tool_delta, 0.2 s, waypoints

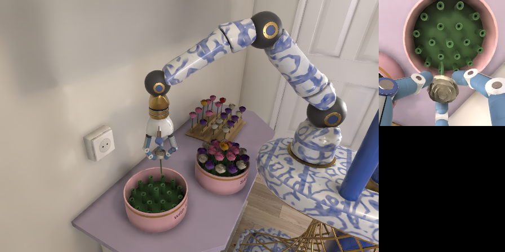R -82 499 641, 0 100 0, -91 0 42, 30, tips 0 -22 146, 20 12 146, -21 12 146. Base. Camera 725, 2 52 86, 100 -3 0

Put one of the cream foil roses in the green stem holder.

R557491510499501499485t500503499i496498498m503497499
